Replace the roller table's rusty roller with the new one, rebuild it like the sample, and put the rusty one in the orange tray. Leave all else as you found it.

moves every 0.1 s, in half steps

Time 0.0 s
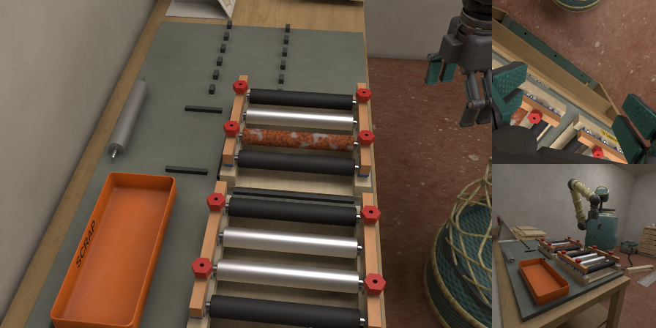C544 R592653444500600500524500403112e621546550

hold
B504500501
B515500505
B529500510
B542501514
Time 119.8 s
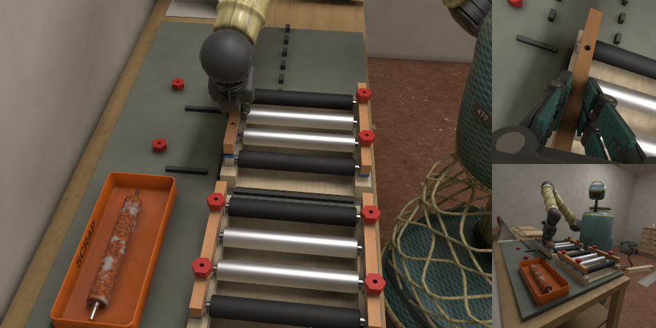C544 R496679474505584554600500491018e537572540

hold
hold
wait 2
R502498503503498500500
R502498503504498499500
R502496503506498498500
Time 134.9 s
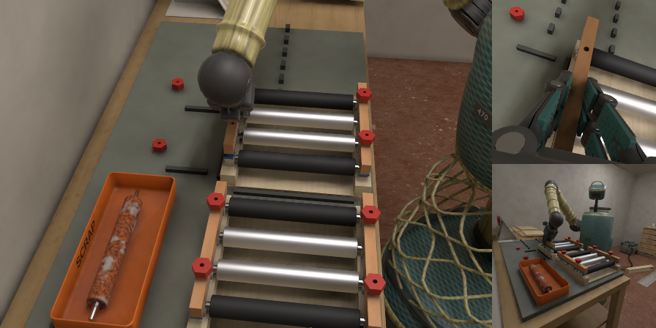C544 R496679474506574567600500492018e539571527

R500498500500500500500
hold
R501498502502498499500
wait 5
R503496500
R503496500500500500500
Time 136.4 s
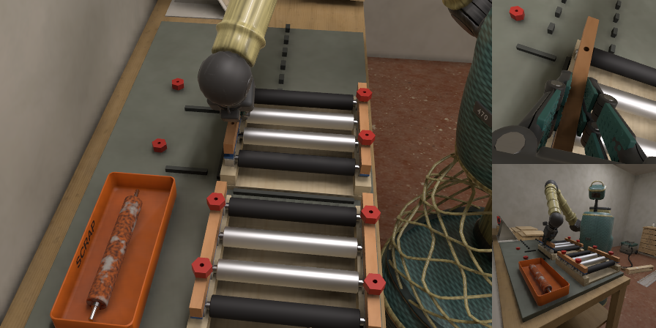C544 R496679474505574567600500492018e539571527

R503504500
R503506500
R502508499
R502498499
hold
hold
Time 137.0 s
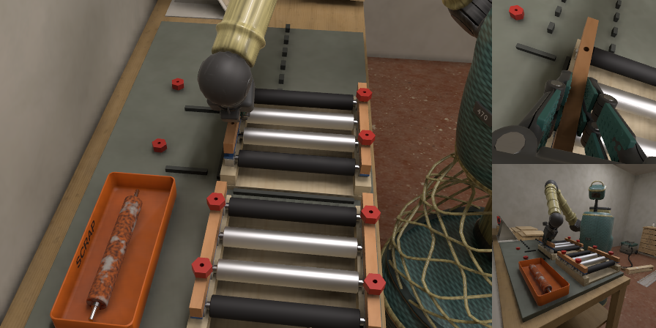C544 R496679474506574567600500492018e539571527

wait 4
R502496499
hold
R500494500
hold
R500498500
R500502500
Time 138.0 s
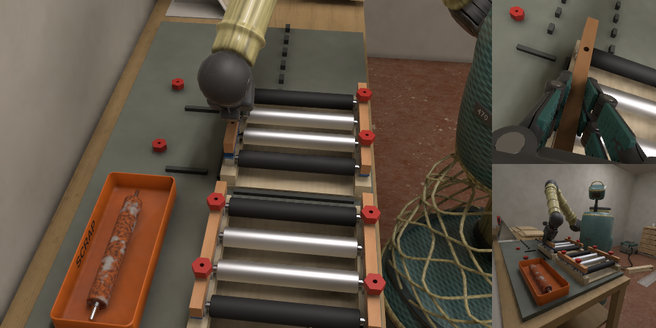C544 R496679474506574567600500492018e539571526

hold
R500504500
hold
R500506500
R500510500
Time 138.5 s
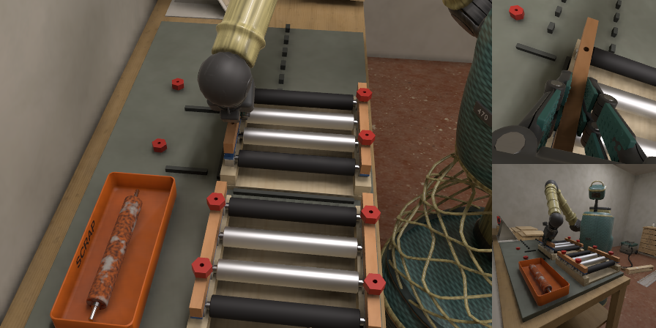C544 R496679474506574567600500492018e539571526

R500498500
hold
hold
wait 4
R501496502501502502500
R501496502501504502500
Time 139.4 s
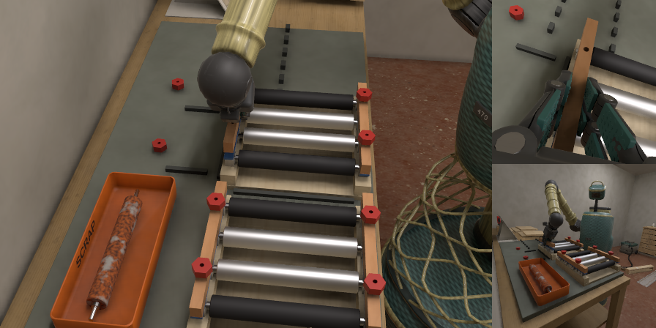C544 R496679474506574567600500491018e539571526

R501498502
R501500502500502500500
R501502502
R501504502
R501506502
